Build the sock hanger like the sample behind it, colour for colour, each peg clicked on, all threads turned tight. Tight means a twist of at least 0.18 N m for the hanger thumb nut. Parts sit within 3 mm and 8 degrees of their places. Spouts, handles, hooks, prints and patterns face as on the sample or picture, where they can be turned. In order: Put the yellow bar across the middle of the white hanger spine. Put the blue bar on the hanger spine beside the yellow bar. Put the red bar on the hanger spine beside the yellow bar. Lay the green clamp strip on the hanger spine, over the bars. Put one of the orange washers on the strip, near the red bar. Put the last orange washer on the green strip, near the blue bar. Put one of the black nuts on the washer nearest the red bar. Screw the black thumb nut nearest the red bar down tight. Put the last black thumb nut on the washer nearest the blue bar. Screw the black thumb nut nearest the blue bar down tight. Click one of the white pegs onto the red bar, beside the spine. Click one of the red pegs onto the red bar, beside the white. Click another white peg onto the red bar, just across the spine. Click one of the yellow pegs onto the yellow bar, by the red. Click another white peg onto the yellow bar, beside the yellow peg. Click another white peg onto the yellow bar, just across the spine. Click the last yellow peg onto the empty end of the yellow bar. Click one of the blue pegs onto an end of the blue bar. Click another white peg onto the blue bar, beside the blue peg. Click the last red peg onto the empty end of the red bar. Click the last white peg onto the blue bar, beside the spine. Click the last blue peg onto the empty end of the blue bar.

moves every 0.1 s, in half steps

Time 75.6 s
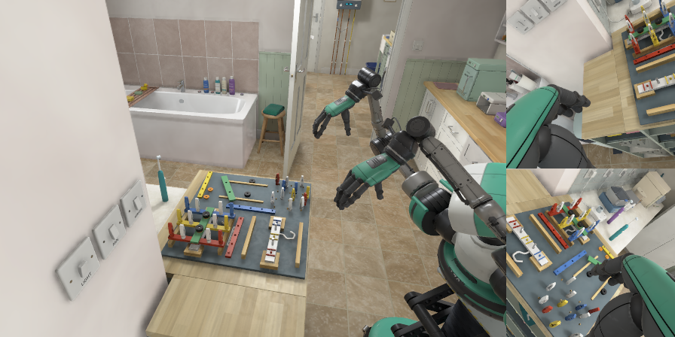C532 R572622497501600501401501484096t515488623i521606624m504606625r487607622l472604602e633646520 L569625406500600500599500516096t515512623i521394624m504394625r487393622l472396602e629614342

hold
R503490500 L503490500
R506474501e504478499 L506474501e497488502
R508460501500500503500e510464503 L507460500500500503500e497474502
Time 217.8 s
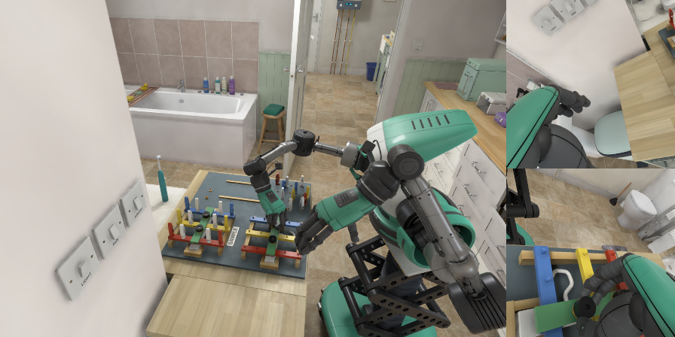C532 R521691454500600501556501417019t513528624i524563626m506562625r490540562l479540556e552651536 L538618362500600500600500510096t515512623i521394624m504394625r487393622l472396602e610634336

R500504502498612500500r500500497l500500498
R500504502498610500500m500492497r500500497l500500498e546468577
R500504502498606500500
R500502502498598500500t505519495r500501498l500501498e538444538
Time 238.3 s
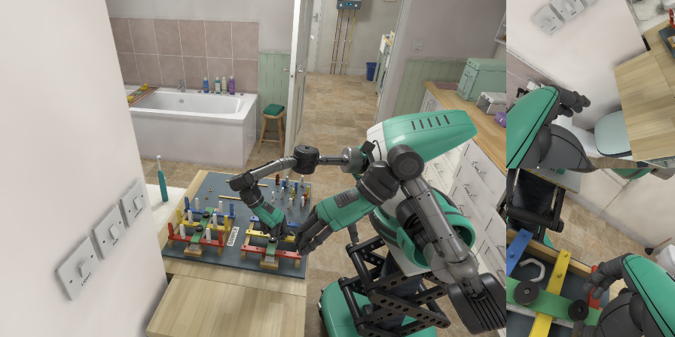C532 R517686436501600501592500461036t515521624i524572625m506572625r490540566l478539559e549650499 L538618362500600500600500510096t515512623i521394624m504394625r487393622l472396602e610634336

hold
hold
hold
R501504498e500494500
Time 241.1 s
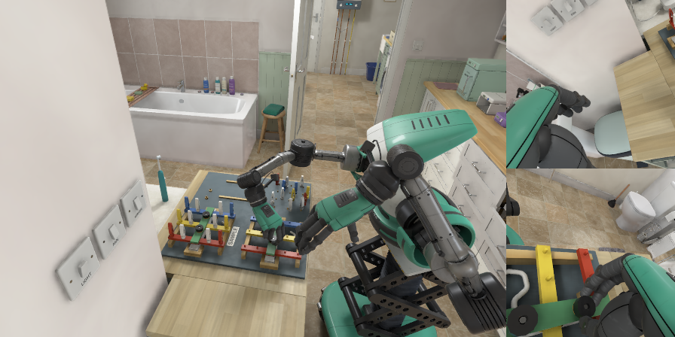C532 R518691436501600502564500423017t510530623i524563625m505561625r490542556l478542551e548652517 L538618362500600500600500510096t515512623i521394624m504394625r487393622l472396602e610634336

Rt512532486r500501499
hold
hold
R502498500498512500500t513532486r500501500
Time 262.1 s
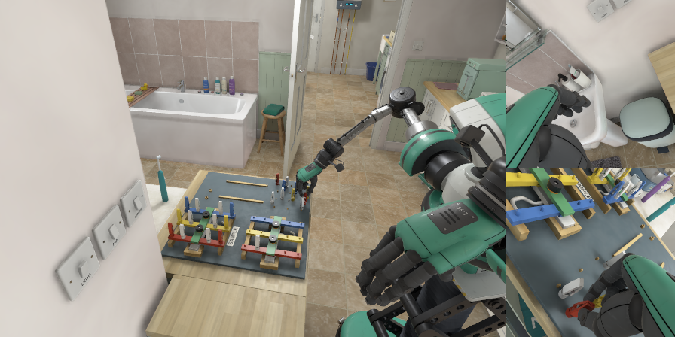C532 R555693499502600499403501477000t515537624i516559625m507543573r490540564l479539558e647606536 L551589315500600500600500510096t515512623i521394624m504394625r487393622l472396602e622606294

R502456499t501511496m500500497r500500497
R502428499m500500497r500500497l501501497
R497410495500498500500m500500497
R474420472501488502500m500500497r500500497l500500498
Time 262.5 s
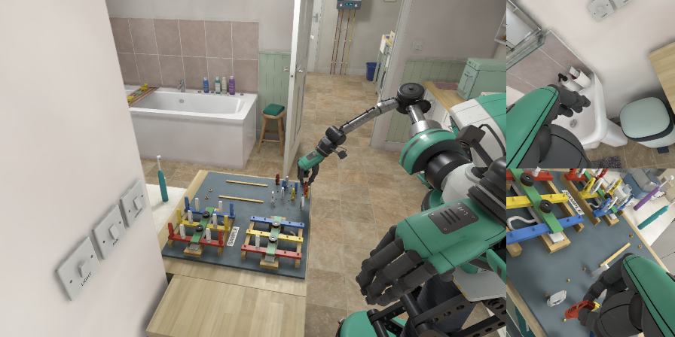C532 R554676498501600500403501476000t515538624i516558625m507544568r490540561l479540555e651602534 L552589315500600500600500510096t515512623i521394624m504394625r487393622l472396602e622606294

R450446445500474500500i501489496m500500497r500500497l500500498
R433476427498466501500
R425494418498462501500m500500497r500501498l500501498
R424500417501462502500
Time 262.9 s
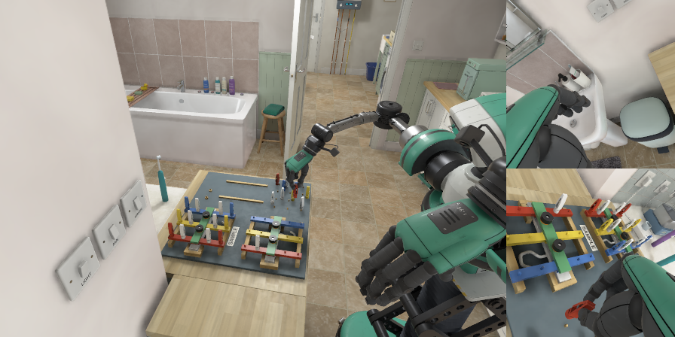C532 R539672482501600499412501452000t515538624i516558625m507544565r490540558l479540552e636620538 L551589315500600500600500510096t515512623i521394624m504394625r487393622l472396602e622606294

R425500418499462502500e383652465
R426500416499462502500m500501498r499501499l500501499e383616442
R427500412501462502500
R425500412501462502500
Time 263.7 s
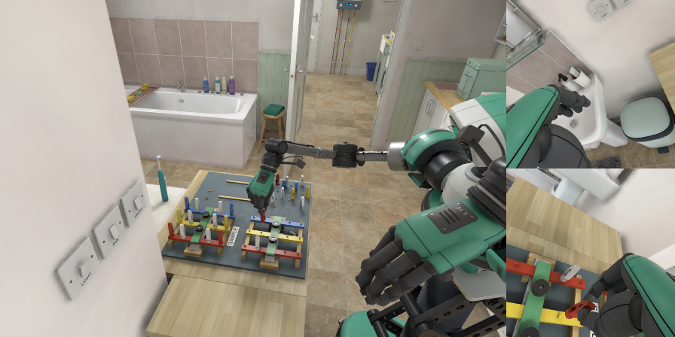C532 R507671446499600499453498412000t515537624i516558625m507545563r490542556l478541551e590650507 L551589315500600500600500510096t515512623i521394624m504394625r487393622l472396602e622606293

R429502417499462502500
R435516424499466502500
R444530436499472504500
R466538464501484504500
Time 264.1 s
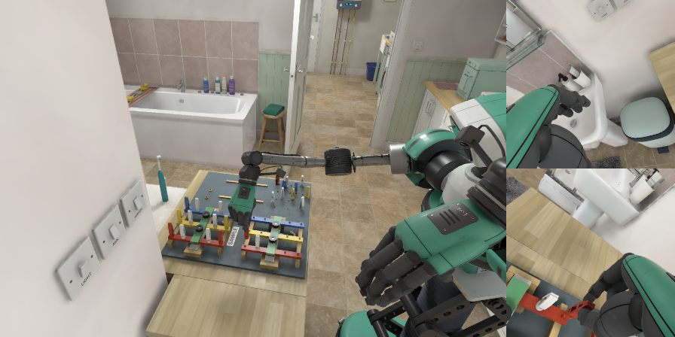C532 R494675431499600498475498403000t515537624i516558625m507545563r490542556l478541551e576643483 L551589315500600500600500510096t515512623i521394624m504394625r487393622l472396602e622606293

R487538489
R499526502
hold
hold
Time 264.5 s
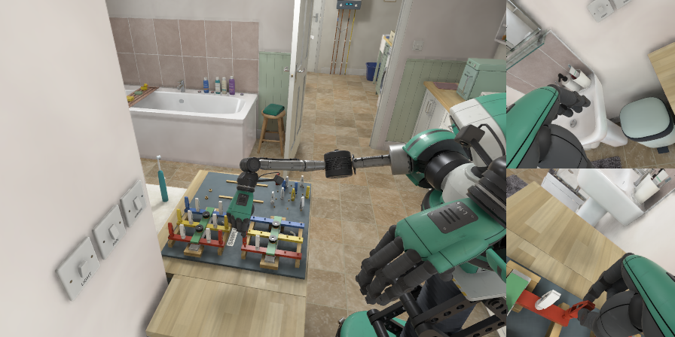C532 R494680431498600498475498403000t515537624i516558625m507545563r490542556l478541551e576644480 L551589315500600500600500510096t515512623i521394624m504394625r487393622l472396602e622606293

hold
R499502504498494499500
R500506506497490497500
R501506504
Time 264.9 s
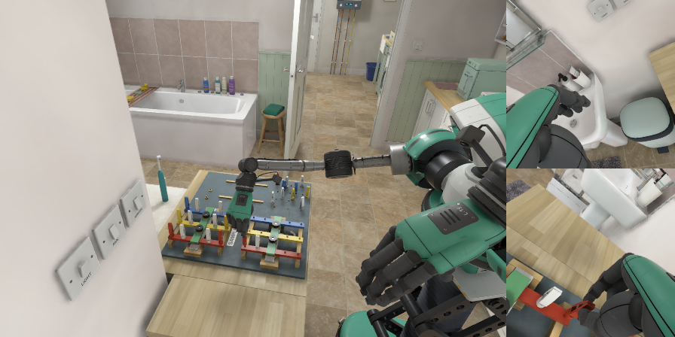C532 R494681431500600497480497402000t515537624i516558625m507545563r490542556l478541551e575643478 L551589315500600500600500510096t515512623i521394624m504394625r487393622l472396602e622606293

R501504502
R501508502
R500510500
hold
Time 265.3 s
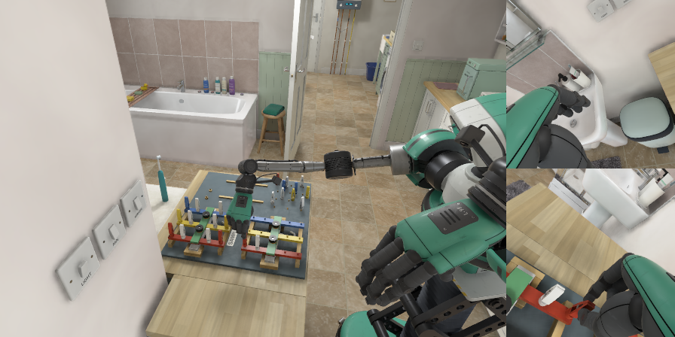C532 R494682431499600497480497402000t515537624i516558625m507545563r490542556l478541551e575643478 L551589315500600500600500510096t515512623i521394624m504394625r487393622l472396602e622606293

hold
hold
R501506502498502501500t501514495i502486495r500501500
R501512504498506501500t502515494i503485494
R501514504t502516494
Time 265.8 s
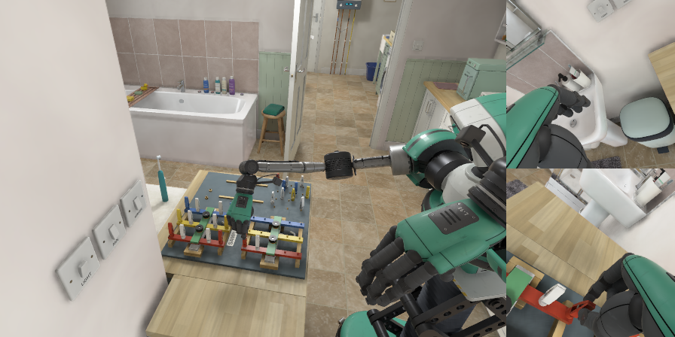C532 R494683431499600496477496403000t515538624i516558625m507545563r490543556l478541551e576645479 L552589315500600500600500510096t515512623i521394624m504394625r487393622l472396602e622606293

R501518502
R501522502500500500500
R501526504
R501528504
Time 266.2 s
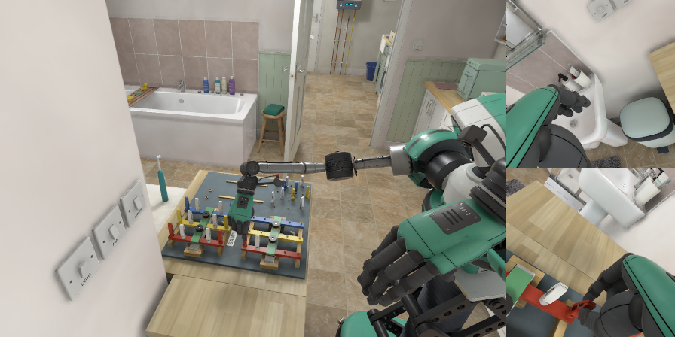C532 R494684432498600495477495403000t515538624i517558625m507545563r490543556l478541551e576646479 L552588315500600500600500510096t515512623i521394624m504394625r487393622l472396602e622606293

R501532504
hold
hold
R501512502501500498500t501511496i501488496
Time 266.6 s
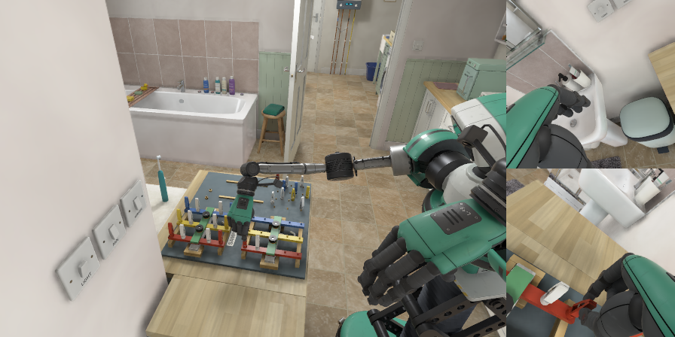C532 R494685431498600495477494403000t515539623i517559625m507545563r490543556l478541551e577646479 L552588315500600500600500510096t515512623i521394624m504394625r487393622l472396602e622606293

R500502500500500500500t500504499i500496499
R500500500t500499500i500501500
R501496502
R501478502
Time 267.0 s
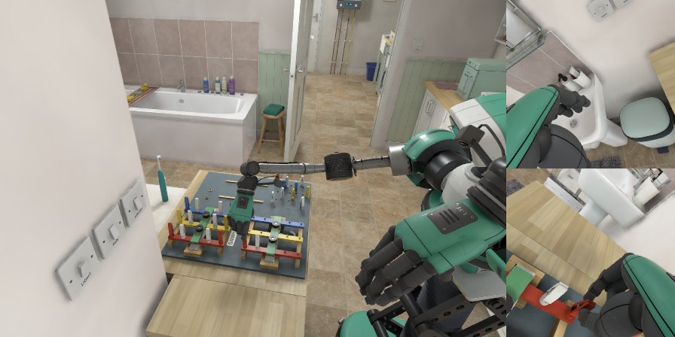C532 R494684432498600495477494403001t514537624i516561625m507545563r490543556l478541551e577647480 L551589315500600500600500510096t515512623i521394624m504394625r487393622l472396602e622606294

R503456503500498500500t500499500i500501500
R519442518500492500500t500496500i500504500
R537442538500484500500t500493500i499504500m500499505r500499502l500500503e508490547
R558462561502476499500t500493501m500498507r500498506l500499503
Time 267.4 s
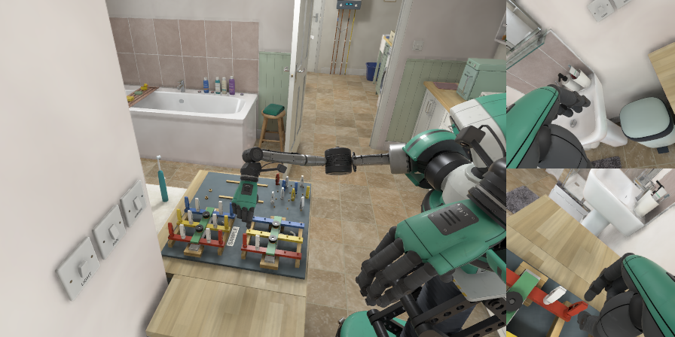C532 R499673437498600495485495401006t514533623i516564625m507544565r490542558l478541553e577644485 L551589315500600500600500510096t515512623i521394624m504394625r487393622l472396602e622606294

R572486576502470499500m500498508r500499505l501498506
R578500583502466499500t501497501m499500504
R580502582501466498500i500501500m499501504r500500502l500500503
R579500580501466498500m500500502r500500502l500500502
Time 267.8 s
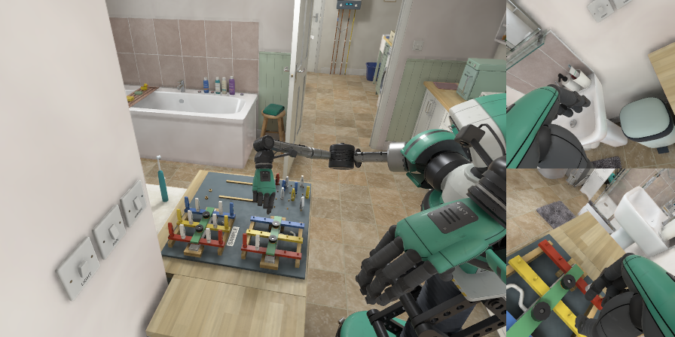C532 R513672452498600496506496400010t515529625i516565625m506543571r490541562l479540557e585648501 L551588315500600500600500510096t515512623i521394624m504394625r487393622l472396602e622606294

R579500580503466497500m500500502r500500502l500500502
R578502583503466497500m500501502r500500502
R578502583501466498500
R580500582502466499500r500499501e551484561
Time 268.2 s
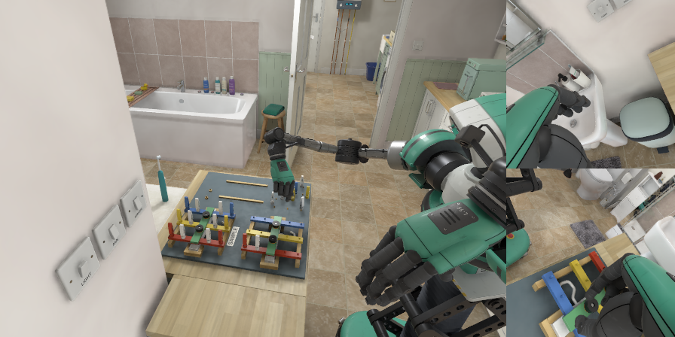C532 R532672472499600497533498406011t515529625i516566625m506544574r490541565l478540559e595650513 L551589315500600500600500510096t515512623i521394624m504394625r487393622l472396602e622606294

R580500582502466499500r500499501e557466566
R580502582503466497500e559458561
R574508578503468497500e559466551
R555532560501476498500
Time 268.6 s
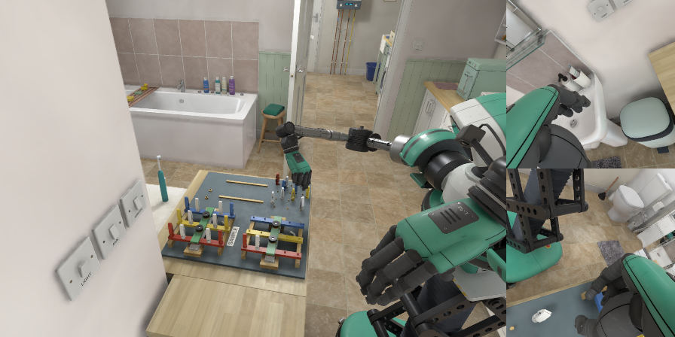C532 R546673487499600500552500414011t515529625i516566625m506544574r490540565l479540559e608642526 L551588315500600500600500510096t515512623i521394624m504394625r487393622l472396602e622606293

R534558536499484498500
R517560516499492498500
R505546505
R500524500
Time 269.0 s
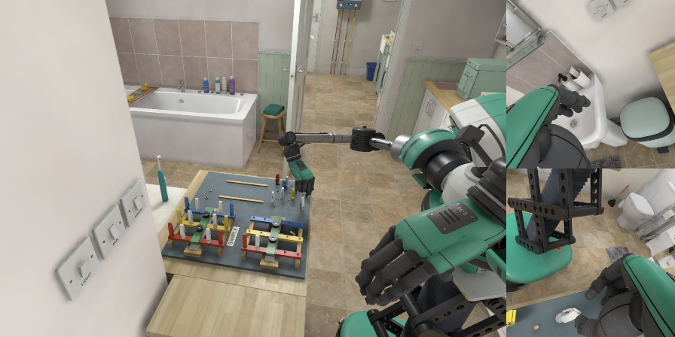C532 R551684492501600499558499418011t515529625i516566625m506544574r490540566l479540559e613643529 L551589315500600500600500510096t515512623i521394624m504394625r487393622l472396602e622606293

R500508500
hold
hold
R500516500502502499500
R498532499t500503500i500499500
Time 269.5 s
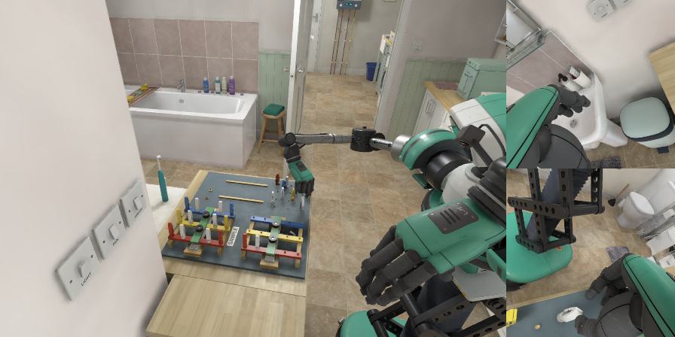C532 R551686492500600500557500418011t515529625i516566625m506544574r490540566l479540559e613644529 L551589315500600500600500510096t515512623i521394624m504394625r487393622l472396602e622606294

R499536498t500506500i500497500
R500530500
R501518502t500505500i500496500
R500506500t500505500i500496500
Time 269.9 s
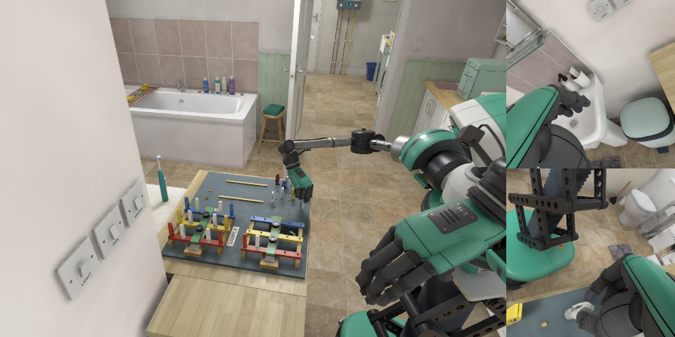C532 R551693492501600500557500418004t515534625i516563625m506544574r490540566l479540559e613646528 L551589315500600500600500510096t515512623i521394624m504394625r487393622l472396602e622606294

R500500500t500505500
Rt500505499i500496500
Rt500502499i500499500
Rt500506498i501494498m500500499r500500499l500500499
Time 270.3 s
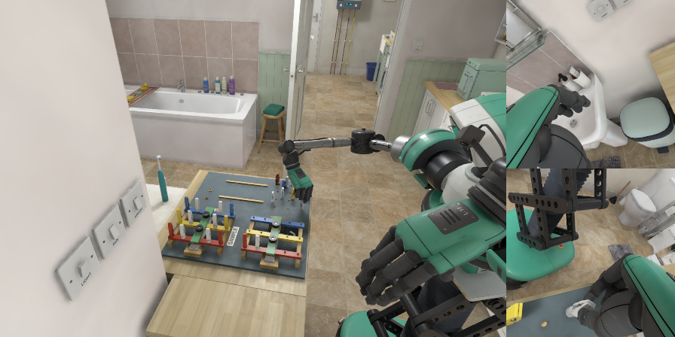C532 R551693492501600500557500418000t515538624i516561626m506544574r490540565l479540559e613646528 L551589315500600500600500510096t515512623i521394624m504394625r487393622l472396602e622606294

R500496500t501510496i502490496m500500497r500500497l500500497
R500482500500502500500t501512496i502489496l501500497
R498464494m500500497r500500497
R494446479500508500500m500500497r500500497l501501498
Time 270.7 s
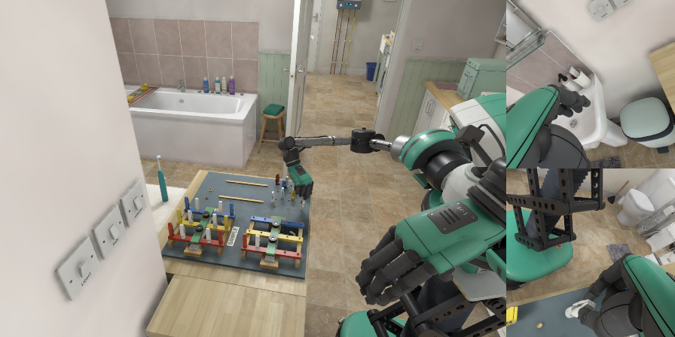C532 R550688491501600500556500417000t515539624i516559625m506544571r490540562l479540556e613645529 L551589315500600500600500510096t515512623i521394624m504394625r487393622l472396602e622606294

R487438458500514500500m500500497l500500498
R476448434498524501500m500500497r500500497l500500498
R471466415498530501500m500500497l500500498e473506482
R469484407498532499500m500500497r500501497l500501498e472508480
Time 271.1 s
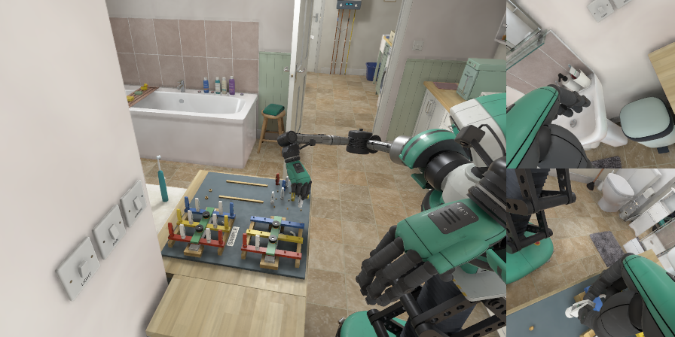C532 R545678476501600500540500408000t515539624i516559625m506544567r490540559l479540553e608645526 L551589315500600500600500510096t515512623i521394624m504394625r487393622l472396602e622606294

R467492405498534501500
R467498405498534501500m500500497l500501498
R466498403498534501500r499501499
R466500403498536501500
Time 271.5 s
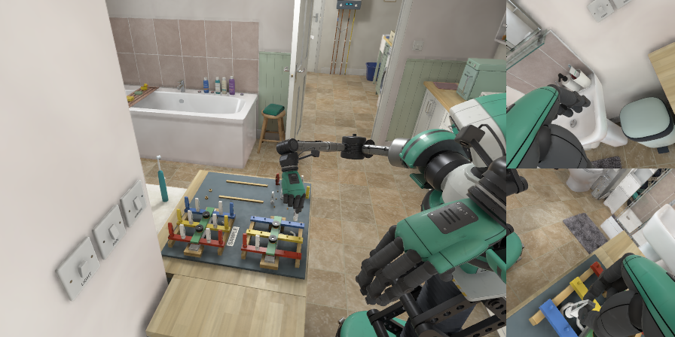C532 R539677458501600499519499402000t515539624i516559625m506544564r490541557l478541552e601648520 L551589315500600500600500510096t515512623i521394624m504394625r487393622l472396602e622606294

R466500403497536503500
R468500403497534503500t502511496m500501499r500501499l500501499
R469500405499534502500
R470502411499532502500e467504461
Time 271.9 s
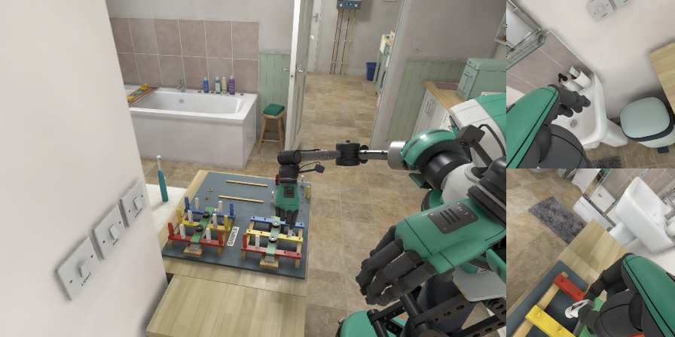C532 R532677437500600498493498400000t516539624i516559625m506545563r490542556l478542551e594651512 L551589315500600500600500510096t515512623i521394624m504394625r487393622l472396602e622606294

R473506420499530502500
R479512444498522501500
R487518468498512501500
R494514487
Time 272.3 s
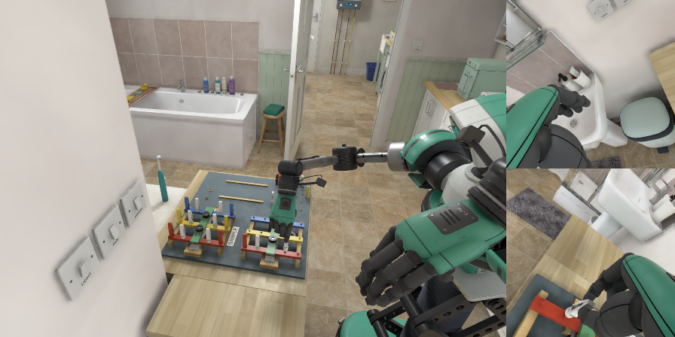C532 R528680424500600497477497403000t516539624i516559625m506545563r490542556l478542551e590652506 L551589315500600500600500510096t515512623i521394624m504394625r487393622l472396602e622606294

hold
hold
hold
R501504504501500502500
R502506506
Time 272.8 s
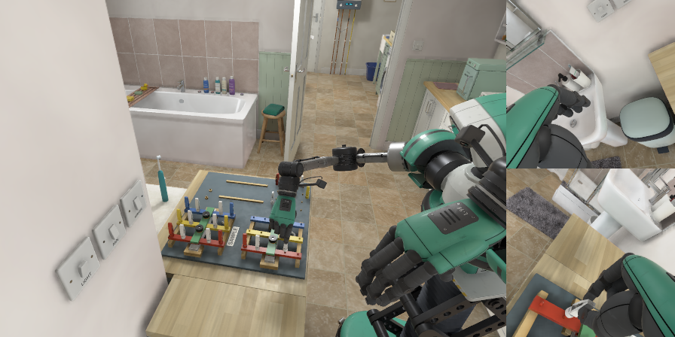C532 R528680424499600497477497403000t516539624i516559625m506545563r490542556l478542551e590653506 L551589315500600500600500510096t515512623i521394624m504394625r487393622l472396602e622606294

hold
R501500502
hold
hold
R500502500502500499500
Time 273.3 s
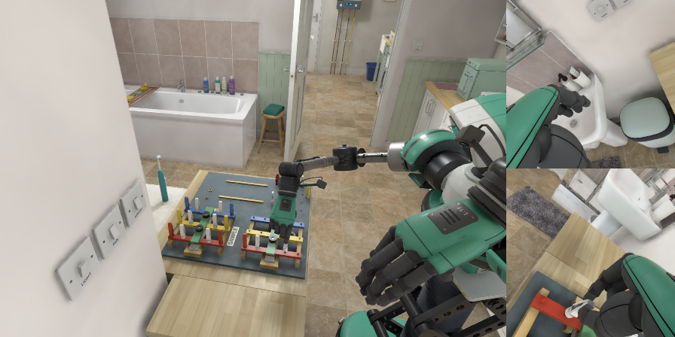C532 R528681425498600497477497403000t516539624i516559625m506545563r490542556l478542551e590653506 L551589315500600500600500510096t515512623i521394624m504394625r487393622l472396602e622606294

R500504500
R500506500
R500510500
hold
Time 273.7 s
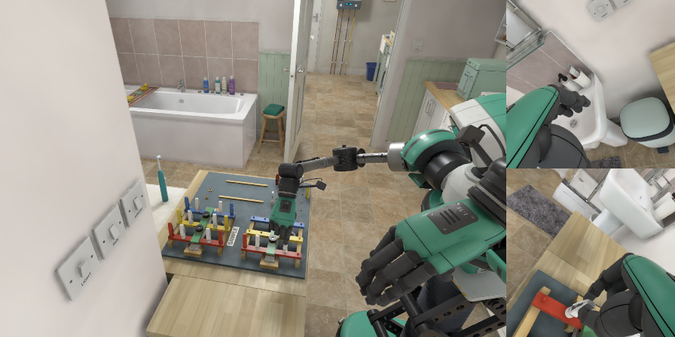C532 R528682425499600498477498403000t516539624i516559625m506545563r490542556l478542551e590653506 L551589315500600500600500510096t515512623i521394624m504394625r487393622l472396602e622606294

hold
hold
R501506502500502500500t502514495i502485495r500501500
R501510502t502515494
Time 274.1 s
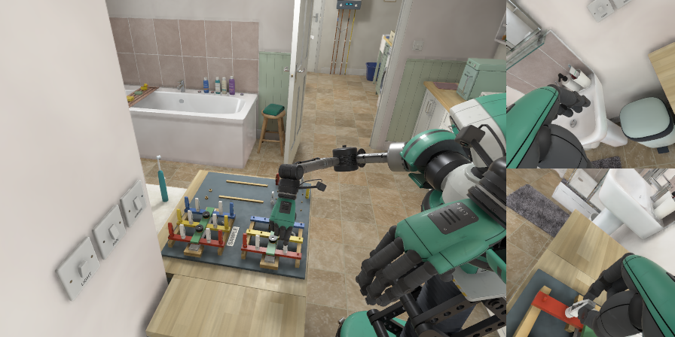C532 R528683425499600498476497403000t516539624i516559625m506545563r490543556l478542550e591653506 L551589315500600500600500510096t515512623i521394624m504394625r487393622l472396602e622606294

R501514504500502500500i502484494
R501518504
R501520504
R501524502
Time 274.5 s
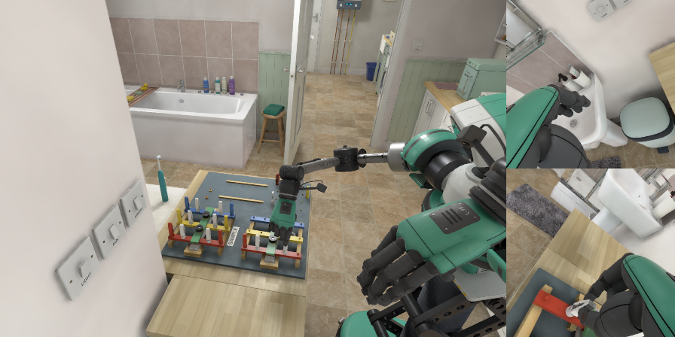C532 R528684425498600497476497403000t516539624i516559625m507545563r490543556l478542550e591654507 L552588315500600500600500510096t515512623i521394624m504394625r487393622l472396602e622606294

R501526504501500498500
R501526504
R500526506
R500526506
hold
